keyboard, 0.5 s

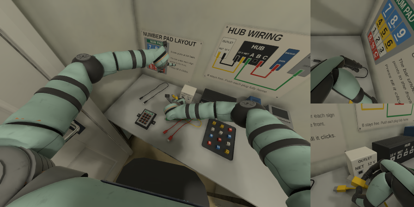R 137 551 447, -20 63 75, 97 1 25, 5, tips 15 26 90, 15 50 92, 5 38 53. L 74 391 577, 72 51 46, 68 -63 -37, 81, tips 13 10 103, 18 -89 104, 3 -89 105. Base. Head 11 49. Camera 616, -1 80 60, 100 1 0

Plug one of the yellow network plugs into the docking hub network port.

R> d82 r1 s47 k3 e20 x5 thumb 0 0 -1 index 1 -1 -1
